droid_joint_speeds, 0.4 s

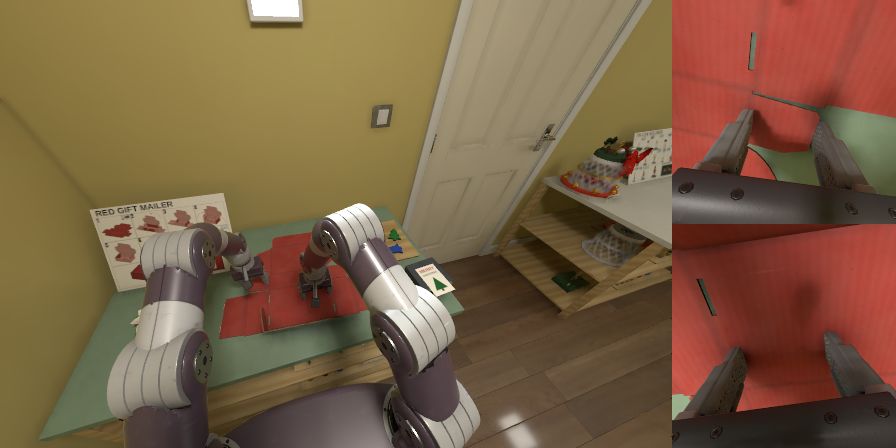R joints -20 33 21 97 -8 21 25, 464 -53 17, 15 0 -99, -3 100 0, 80. L joints -3 47 9 83 7 36 -3, 549 151 26, 8 -8 -99, 1 100 -8, 62. Torso joints 577. Base. Camera 21 -18 721, 73 -18 -66, -23 -97 0

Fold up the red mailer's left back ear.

[0.00, 0.00, 0.00, 0.00, 0.00, 0.00, 0.00, 0.15, 0.08, 0.00, 0.01, -0.01, 0.14, 0.02, -0.19, 0.36, 0.000, 0.000, 0.000, 0.000]
